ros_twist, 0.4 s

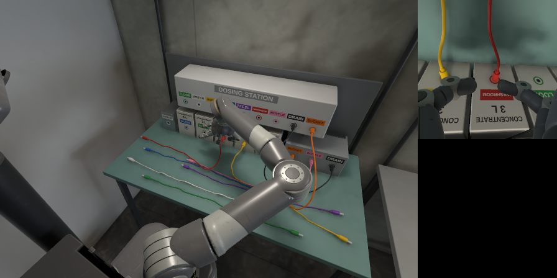R 693 155 935, 38 13 -91, -17 98 7, 31, tips 0 -28 158, 30 121 160, 0 26 160, -30 125 157. Base. Camera -73 -213 1648, 65 40 -65, 50 -86 -2

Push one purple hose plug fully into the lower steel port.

twist: {linear: {x: -0.064, y: -0.193, z: 0.124}, angular: {x: 0.09, y: 0.06, z: -0.17}}
gripper: {position: 0.031}
thumb: {thumb_x: 0.000, thumb_y: 0.000, thumb_z: 0.000}
index: {index_x: 0.000, index_y: 0.000, index_z: 0.000}
middle: {middle_x: 0.000, middle_y: 0.000, middle_z: 0.000}
ring: {ring_x: 0.000, ring_y: 0.000, ring_z: 0.000}
cmd_vel: {linear: {x: 0.000, y: 0.000}, angular: {z: 0.000}}
